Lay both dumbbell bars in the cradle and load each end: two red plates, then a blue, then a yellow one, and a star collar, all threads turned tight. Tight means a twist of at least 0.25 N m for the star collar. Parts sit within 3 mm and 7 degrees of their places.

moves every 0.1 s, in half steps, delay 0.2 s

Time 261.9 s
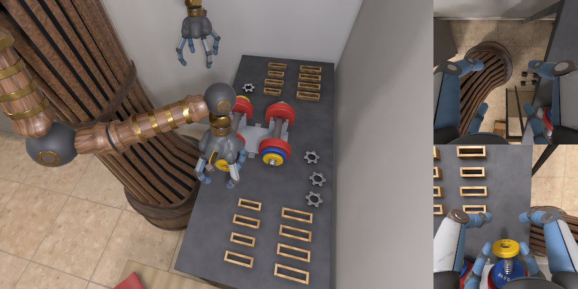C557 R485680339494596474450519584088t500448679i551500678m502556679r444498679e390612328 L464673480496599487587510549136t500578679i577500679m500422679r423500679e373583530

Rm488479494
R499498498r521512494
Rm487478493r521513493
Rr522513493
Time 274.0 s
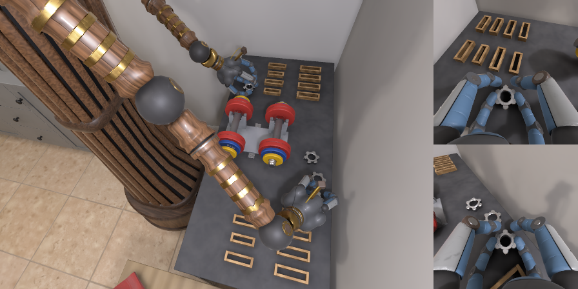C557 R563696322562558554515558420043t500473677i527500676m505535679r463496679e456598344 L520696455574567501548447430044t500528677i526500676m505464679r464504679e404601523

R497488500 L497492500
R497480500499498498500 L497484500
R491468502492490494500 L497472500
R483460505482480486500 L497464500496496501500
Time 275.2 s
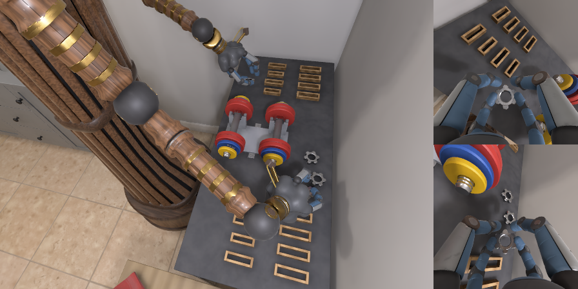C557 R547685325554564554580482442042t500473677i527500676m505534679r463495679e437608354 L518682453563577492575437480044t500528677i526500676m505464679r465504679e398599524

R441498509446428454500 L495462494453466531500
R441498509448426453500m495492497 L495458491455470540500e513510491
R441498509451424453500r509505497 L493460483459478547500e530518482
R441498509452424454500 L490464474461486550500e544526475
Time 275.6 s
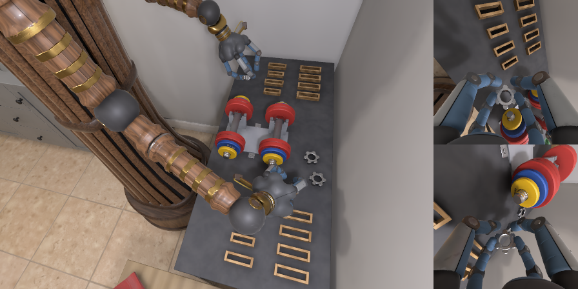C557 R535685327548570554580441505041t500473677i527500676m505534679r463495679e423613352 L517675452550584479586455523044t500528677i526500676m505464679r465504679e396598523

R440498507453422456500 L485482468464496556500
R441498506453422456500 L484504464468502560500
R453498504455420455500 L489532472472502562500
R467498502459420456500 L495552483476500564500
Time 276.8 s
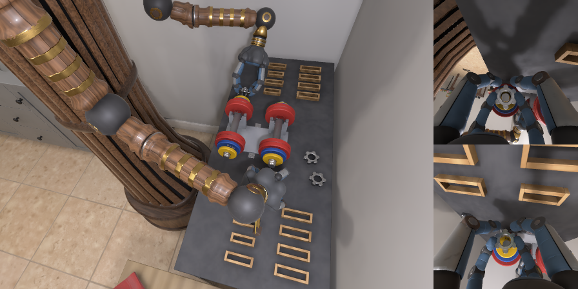C557 R524688330531580551441475576041t500473677i527500676m505534679r464494679e416614351 L511688437468572439571561535043t500528677i526500676m505465679r465505679e431615485

R498500501
hold
R499498498
hold
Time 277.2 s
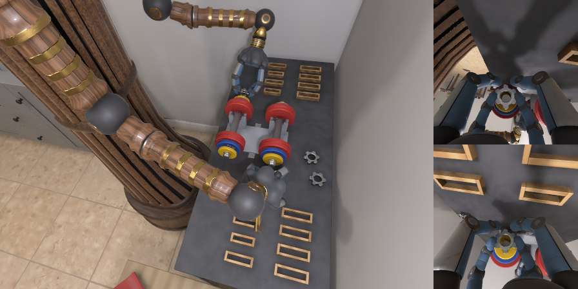C557 R524688332531580551440475576041t500473677i527500676m505534679r464494679e416614352 L510689437468572439571561535043t500528677i526500676m505465679r465505679e431615485

hold
hold
hold
hold
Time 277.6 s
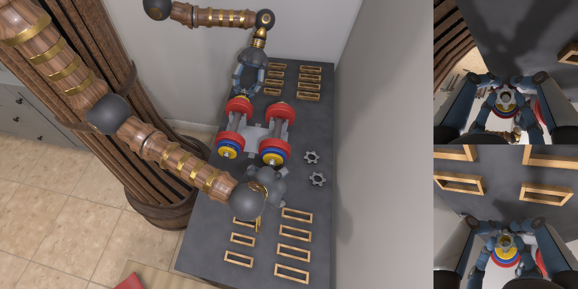C557 R524688331531580551441475576041t500473677i527500676m505534679r464494679e416614352 L510689437468573439571561535043t500528677i526500676m505465679r465505679e431615485

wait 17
R498496504 L497498497
R499496508 L498496491
R500494516 L497496484
R500494521 L496496480
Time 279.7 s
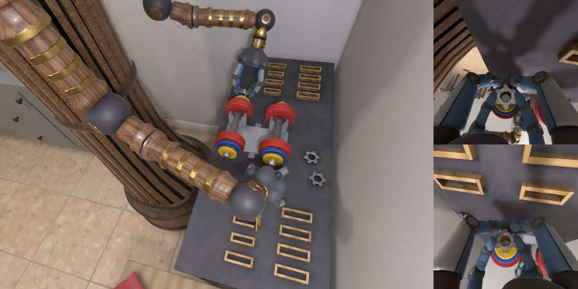C557 R524688332531580551441475576041t500473677i527500676m505534679r464494679e416614352 L510689436468573439571561535043t500528677i526500676m505465679r465505679e431615485

R500496521501500504500 L494496481499500493500
R502498517503500513500 L494496484497500484500
R504496510508500525500 L493498492492500473500
R502496506510500536500e596476509 L496498495490500464500
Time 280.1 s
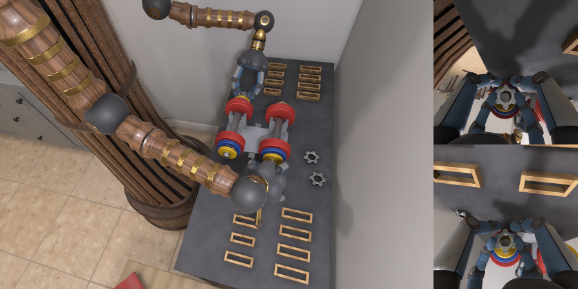C557 R525688336529581551441473576041t500473677i527500676m505534679r464494679e415614352 L510688432470574439573558535043t500528677i526500676m505465679r465505679e430615486

R501498502512500540500 L497500497488500460500
R502498499510498539500 L497500500488500462500
R499498493507498529500m495492497r508506498 L498500504492498473500
R496498490503498519500i499500499m495491496r509506497 L499500508495498483500
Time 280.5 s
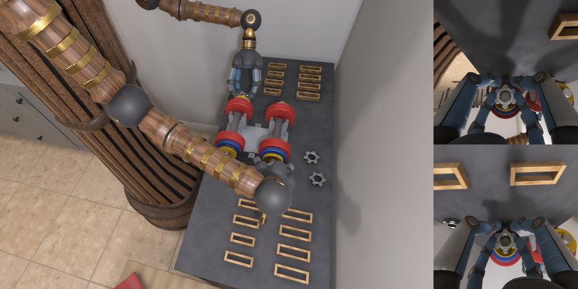C557 R525687337509581558451453573041t500473677i527500676m505533679r465494678e431610353 L510688432489574434587540530043t500528677i526500676m506465678r466505678e420612500

R494496490 L499498508
R496496493 L501498507
Rm494492497 L501498507
hold
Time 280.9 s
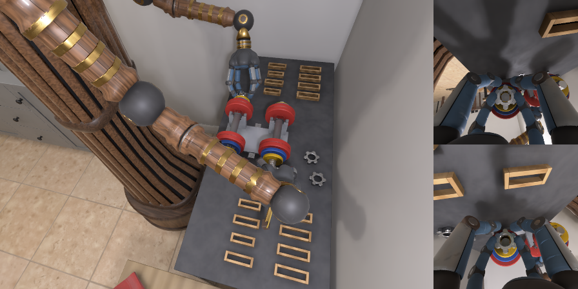C557 R524687335499580560457445572040t500473677i526500675m506533678r465494678e442606351 L510688432497573432590532530044t500528677i526500676m505464679r465504679e415610506

hold
hold
R497498500
hold
hold
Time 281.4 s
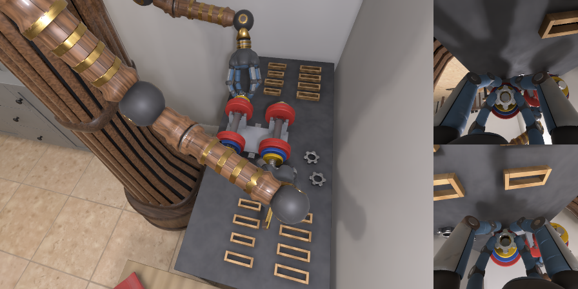C557 R524687335499580560456446572040t500473677i526500675m506533678r465494678e442606351 L510688432497573432590532530045t500528677i526500676m504463679r465504679e415610506

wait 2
R497498497 L500498503
R496498495 L498498501t500505501i505500501m496505498r503496498
R496496490 Lt500519502i520500503m496491499r489496500
R494496484 Lt500530502i532500503m496478500r477496500
R493498483499500498500 Lt500527501i530500502m496476500r475496500
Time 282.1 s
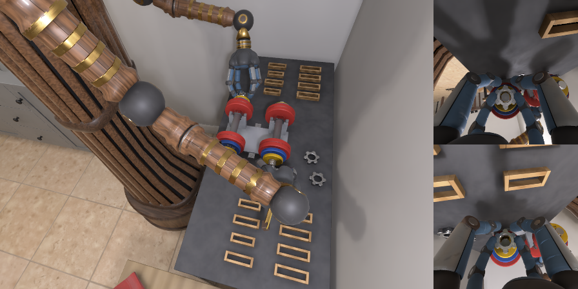C557 R524687335498580560456446572040t500473677i526500675m506533678r465494678e442606350 L510688432497573432590532530048t500530678i528500676m504463679r464504679e415610506

R494500484498500494500 Lt500517500m497478500r478498500
R494498487495500483500 Li509500500m499490500r491500500
R493498492494500468500 Lm500497500
R493498498490500458500 Lm500501500r501500500
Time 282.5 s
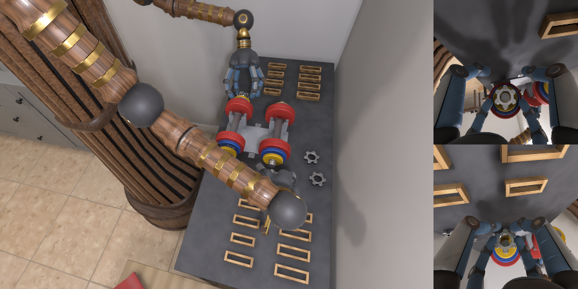C557 R523687331501581559455448572040t500473677i525500675m506533678r465494678e441606349 L511688433497573432590532530103t500561679i560500679m500438679r438500679e415610506

R494498500489502454500
R494498500491502463500 Lm500501500
R497498500495500476500
R500498500
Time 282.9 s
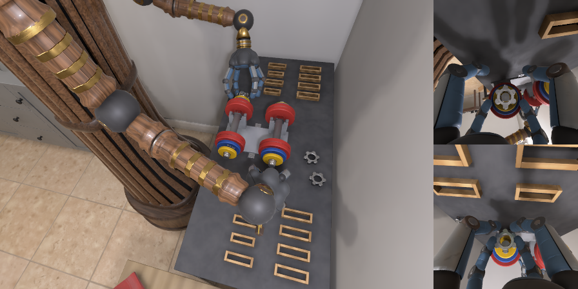C557 R523687330525582552443469576040t500473677i525500675m506533678r465494678e423612352 L510688433497573432590532530105t500562679i561500679m500437679r438500679e415610506

hold
hold
hold
L497498500499500498500
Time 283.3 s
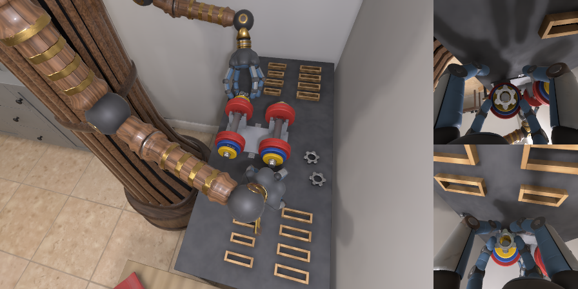C557 R524687330531580551440475576040t500473677i525500675m506533678r465494678e416614352 L511688432497573432590532530105t500562679i561500679m500438679r438500679e415610505

hold
hold
hold
R497498500
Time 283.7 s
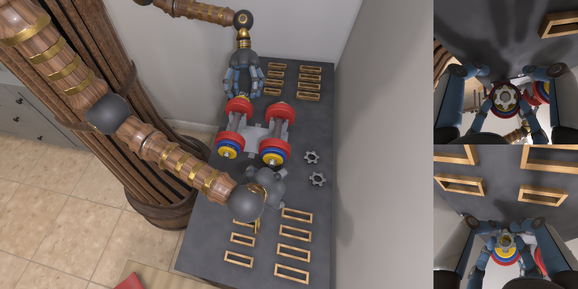C557 R523687330531580551440475576040t500473677i525500675m506533678r465494678e416614352 L510688432498572431590531530105t500562679i561500679m500438679r438500679e415610506

hold
hold
hold
R498498501
hold
hold
hold
hold
hold
hold
hold
hold
R497498500
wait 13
R498498504
R499498508
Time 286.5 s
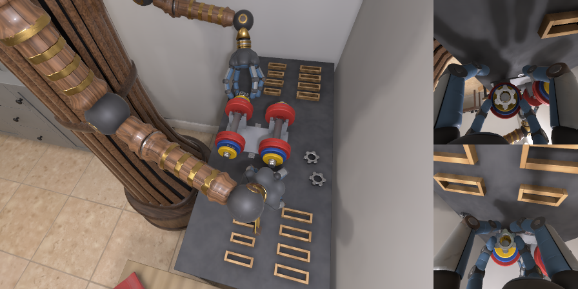C557 R523687330531580551440475576040t500473677i525500675m506533678r465494678e416614352 L511688432498572431590531530105t500562679i561500679m500438679r438500679e415610506

R503498516
R504498523
R504496523
R503496521
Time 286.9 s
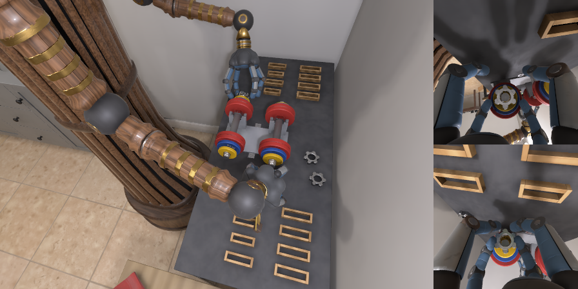C557 R524687333531580551440475576040t500473677i525500675m506533678r465494678e415614352 L511688432498572431590531530105t500562679i561500679m500438679r438500679e415610506

R503498519504500507500
R503498513506500519500
R504498507509500532500
R501498504510500539500t500502499i498500500m494491496r510507496
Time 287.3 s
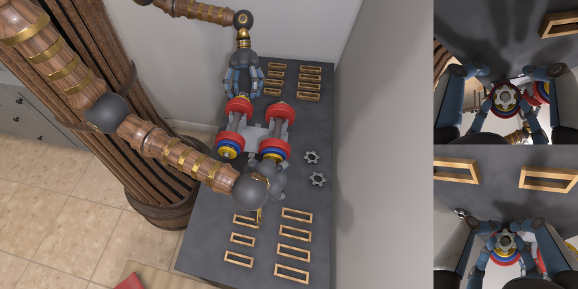C557 R525687337528581552442471576040t500473677i525500675m506533678r465494678e415614352 L510688432498572431590531530105t500562679i561500679m500438679r438500679e415610506

R500498500510500539500i499500500m494491497r509507497e600470502
R499498496508498536500t500502499i498500500m494490496r511507496
R496498493505498524500t500502499i497500499m494488495r512506495
R495498488502500514500m494487495
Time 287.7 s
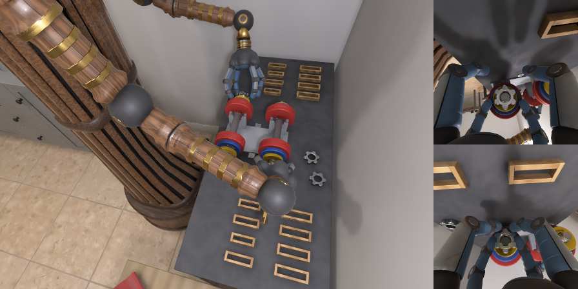C557 R525687338506581559452451573039t500474676i524500675m506533678r465494678e433610353 L511688432498573431590531530105t500562679i561500679m500438679r438500679e415610506

R494496487500500506500r513506495
R494496487
hold
hold
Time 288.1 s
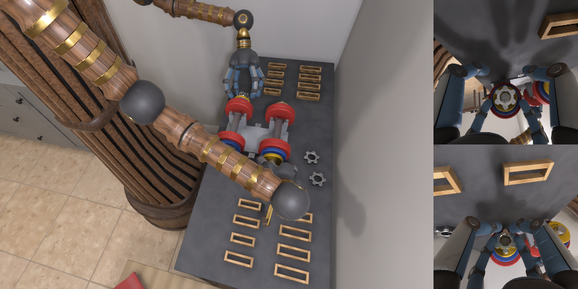C557 R525687337498580560457445572038t500476675i522500674m505534679r463495679e441606352 L511688433498572431590531530105t500562679i561500679m500438679r438500679e414610506

hold
R496498495t500497501i503500501m496491496r511504495
Rt500483503i518500504m496505499r497504498
R496498495t500468504i534500505m496522501r481504500
Rt500473502i535500503m496526500r476504499
Rt500479501i525500501m496527500r476504500
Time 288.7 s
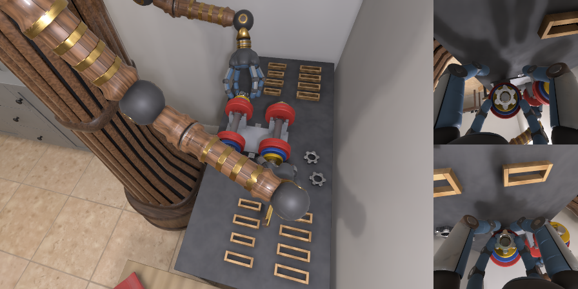C557 R524687337498580560457446572050t500466677i531500677m504536678r461496679e441606351 L511688432497572431590531530105t500562679i561500679m500438679r438500679e414610506

Rt500490500m498514500r487502500
Rm499505500r496500500
hold
hold
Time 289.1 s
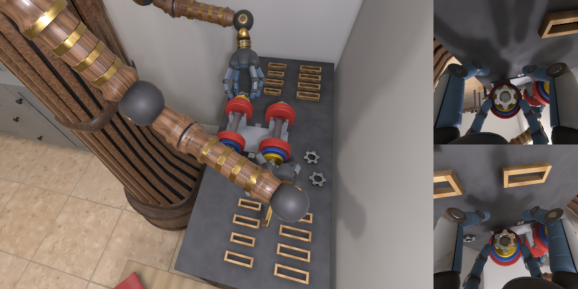C557 R524687336499580560457445572104t500439679i561500679m500563679r437501679e441606351 L511688432498572431590531530105t500562679i561500679m500438679r438500679e414610506

Rm500499500r501500500
Rr501500500
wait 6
R498498491t500506500i495500500m500494500r506500500
R495494483t500512500i489500500m500488500r511500500
R495484473500506503500t500512500i488500500m500488500r512500500
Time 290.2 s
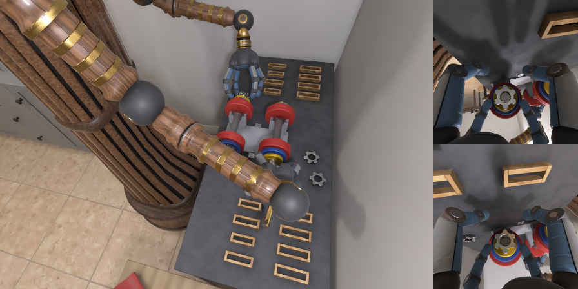C557 R524687336499580560457445572104t500439679i562500679m500562679r438500679e441606351 L511688432498572431590531530105t500562679i561500679m500438679r438500679e414610506

R498474467502518509500t500503499i496500499m500495499r505500499
R511466477506540519500t500506498i491500498m500491498r510500498
R527462492508560530500t500501500i500499500m500499500r501500500
R539460505509572537500t500505500i496500500m500495500r504500500
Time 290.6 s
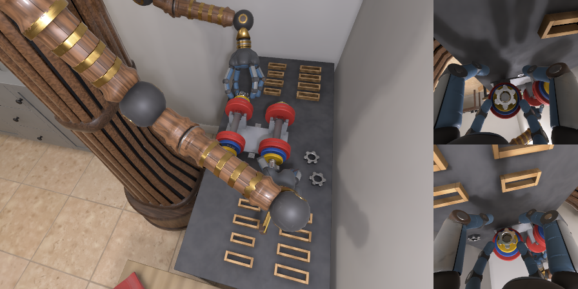C557 R524683330501579561467443575082t500449679i551500678m500551679r449500679e442606350 L511688432498572431590531530105t500562679i561500679m500438679r438500679e414610506

R543464513512578540500t500499501i501500501m500501501r499500501e518494527
R544472514514582543500e521492530
R549478516520584544500e524488527
R550486515523584544500e528484526
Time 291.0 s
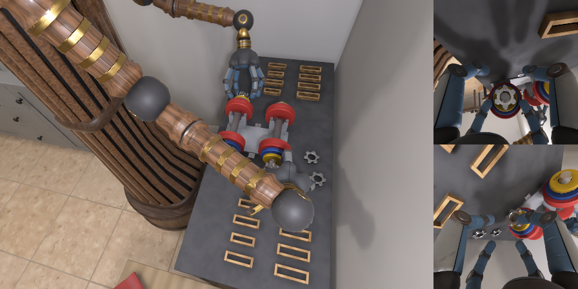C557 R534675332514577563527436572075t500453679i549500678m500548679r452500678e445605353 L511688432498572431590531530105t500562679i561500679m500438679r438500679e414610506

R550496515525582544500
R551500516530580546500
R550500515532580546500
R547506514534578545500e535476525
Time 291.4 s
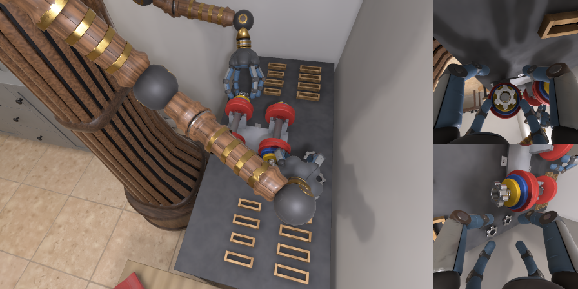C557 R546673335528572563581447525077t500451679i549500679m500548679r452500679e450602359 L511688432498572431590531530105t500562679i561500679m500438679r438500679e414610506

R543512513538576544500e537474524
R536522511542574545500e539474514
R532528509544572547500
R531532508547570547500
